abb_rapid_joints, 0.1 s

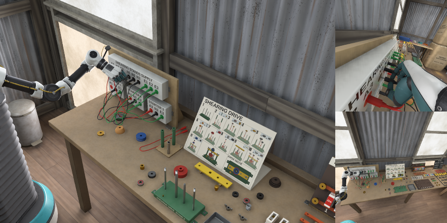R joints 38 36 65 -26 -86 99, 493 -679 226, 31 -41 -86, -40 -87 27, 1, tips 18 35 105, 19 58 107, 6 45 63, -10 43 56, -22 41 51. Torso joints 397. Base. Camera -1045 -1499 1271, 76 28 -59, 34 -94 0
MoveAbsJ [38.0,36.3,64.9,-26.1,-85.8,99.1], vmax, fine, tool0;
g_MoveTo 1.5;
Set_thumb [18.3,34.6,105.4];
Set_index [18.8,57.6,107.3];
Set_middle [6.0,44.6,62.7];
Set_ring [-10.0,42.8,56.2];
Set_little [-21.8,41.4,51.1];
Set_torso [396.5];
Set_base [0.0,0.0,0.0];

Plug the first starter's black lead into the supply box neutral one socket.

MoveAbsJ [38.9,36.0,63.6,-26.6,-85.1,99.0], vmax, fine, tool0;
g_MoveTo 0.3;
Set_thumb [18.7,37.7,103.7];
Set_index [19.4,53.8,105.3];
Set_middle [6.0,43.9,63.2];
Set_ring [-10.0,42.6,55.7];
Set_little [-21.1,40.6,51.6];
Set_base [0.1,0.1,0.0];
